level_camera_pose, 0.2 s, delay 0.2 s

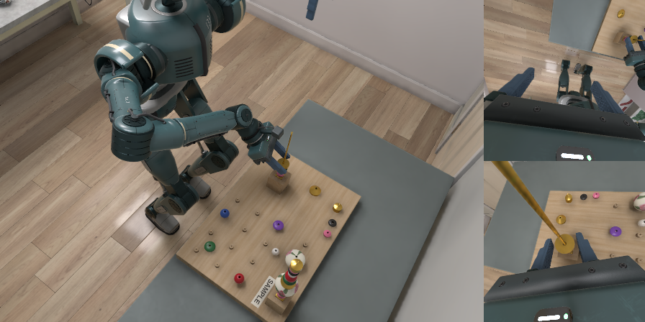R 190 964 664, 68 71 -18, -26 1 -97, 44. L 265 662 985, 0 100 0, -57 0 -82, 110. Base. Camera 1118, 6 82 57, 100 -7 0
R547741416568571482474501403044 L566666496500600500443500418110 B500500500

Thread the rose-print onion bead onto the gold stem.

R539737415568571482474501403065 L566665496
